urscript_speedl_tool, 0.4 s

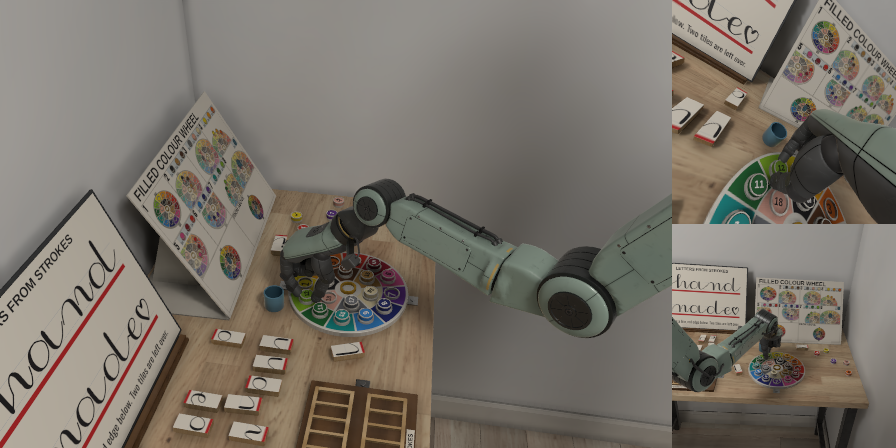R -41 784 857, -2 100 1, -92 -2 38, 8, tips 20 36 148, 22 73 149, 8 54 76, -13 52 68. Base. Camera 815, 1 59 81, 100 -2 0

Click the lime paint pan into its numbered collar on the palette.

speedl(in_tool([0.000, 0.000, -0.063, 0.00, 0.00, 0.00]), a=5)
rq_move(255)
set_thumb([0.000, 0.000, 0.000])
set_index([0.000, 0.000, 0.000])
set_middle([0.000, 0.000, 0.000])
set_ring([0.000, 0.000, 0.000])
set_base([0.000, 0.000, 0.000])
